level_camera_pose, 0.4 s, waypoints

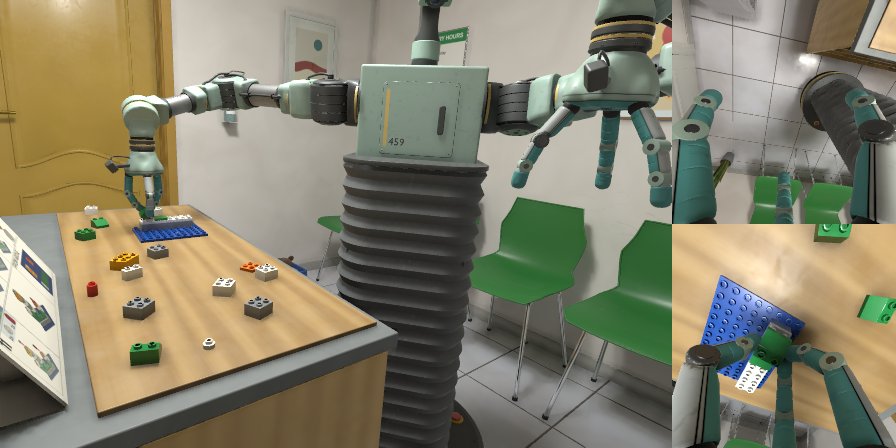R -485 230 1012, 1 100 0, -57 0 82, 20, tips 0 -37 147, 7 5 145, -7 5 145. L 319 48 486, 0 100 0, -98 0 22, 142, tips 0 82 147, 71 -41 147, -71 -41 147. Base. Camera 298, 1 23 97, 100 -6 0
R379558503501600500443500582020t500500500i500500500m500500500 L580512371500600500402500522142t500500500i500500500m500500500 B500500500

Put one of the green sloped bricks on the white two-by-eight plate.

R379558503503600497442504581006t500513496i499491497m501490497 B500500501
